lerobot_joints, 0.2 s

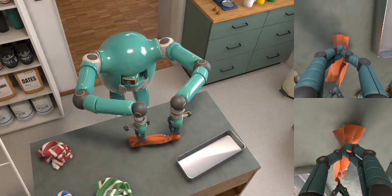R joints 119 48 -71 79 98 -98 -124, 571 -88 951, 0 0 -100, -100 -5 0, 0, tips 0 1 144, 12 10 145, -12 4 147. L joints 124 47 -79 73 -78 94 52, 591 90 952, 0 0 -100, 100 -3 0, 0, tips 0 2 145, 12 -5 147, -12 -9 145. Torso joints 382. Base. Camera 1274 -280 2101, -62 20 -76, 32 95 -1
{"right_j1.pos": 119.5, "right_j2.pos": 48.1, "right_j3.pos": -71.5, "right_j4.pos": 79.3, "right_j5.pos": 98.3, "right_j6.pos": -97.6, "right_j7.pos": -124.1, "right_grip.pos": 0, "right_thumb_x.pos": 0.0, "right_thumb_y.pos": 0.9, "right_thumb_z.pos": 144.0, "right_index_x.pos": 11.5, "right_index_y.pos": 9.6, "right_index_z.pos": 144.6, "right_middle_x.pos": -11.5, "right_middle_y.pos": 4.2, "right_middle_z.pos": 147.4, "left_j1.pos": 123.6, "left_j2.pos": 46.8, "left_j3.pos": -78.7, "left_j4.pos": 73.1, "left_j5.pos": -78.1, "left_j6.pos": 94.2, "left_j7.pos": 52.2, "left_grip.pos": 0, "left_thumb_x.pos": 0.0, "left_thumb_y.pos": 1.7, "left_thumb_z.pos": 144.7, "left_index_x.pos": 11.5, "left_index_y.pos": -5.1, "left_index_z.pos": 147.0, "left_middle_x.pos": -11.5, "left_middle_y.pos": -9.2, "left_middle_z.pos": 145.0, "t1.pos": 382.2, "forward.pos": 0.0, "left.pos": 0.0, "turn_left.pos": 0.0}

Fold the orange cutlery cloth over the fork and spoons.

{"right_j1.pos": 119.3, "right_j2.pos": 50.2, "right_j3.pos": -71.5, "right_j4.pos": 84.6, "right_j5.pos": 99.0, "right_j6.pos": -96.7, "right_j7.pos": -120.4, "right_grip.pos": 0, "right_thumb_x.pos": 0.0, "right_thumb_y.pos": 13.9, "right_thumb_z.pos": 136.2, "right_index_x.pos": 11.5, "right_index_y.pos": 2.4, "right_index_z.pos": 141.8, "right_middle_x.pos": -11.5, "right_middle_y.pos": -11.8, "right_middle_z.pos": 139.4, "left_j1.pos": 123.4, "left_j2.pos": 49.3, "left_j3.pos": -78.4, "left_j4.pos": 79.7, "left_j5.pos": -78.1, "left_j6.pos": 93.1, "left_j7.pos": 56.2, "left_grip.pos": 0, "left_thumb_x.pos": 0.0, "left_thumb_y.pos": -14.5, "left_thumb_z.pos": 135.6, "left_index_x.pos": 11.5, "left_index_y.pos": 10.4, "left_index_z.pos": 139.7, "left_middle_x.pos": -11.5, "left_middle_y.pos": 0.1, "left_middle_z.pos": 140.9, "t1.pos": 385.5, "forward.pos": 0.0, "left.pos": -0.1, "turn_left.pos": 0.0}
